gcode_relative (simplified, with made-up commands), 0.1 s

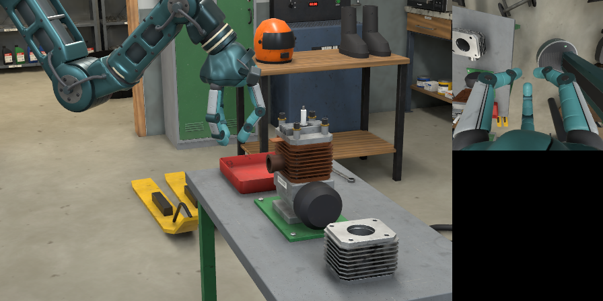R 364 -367 334, 0 0 -100, -81 59 0, 24, tips 0 -20 152, 18 10 153, -18 10 153. Base. Camera -253 -1345 664, 50 81 -30, 84 -53 -3

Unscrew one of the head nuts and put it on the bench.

G91 G1 X0.0 Y0.0 Z0.0 A0.0 B0.0 C0.0 S24.7
M100 (base) -5.8 -0.2 3.5
